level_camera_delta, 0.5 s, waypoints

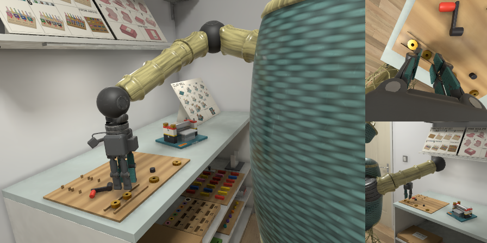R -192 326 651, 0 100 0, 14 0 99, 31. Base. Camera 395, -2 24 97, 100 7 0

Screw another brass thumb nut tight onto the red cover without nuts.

R497534503500500500500
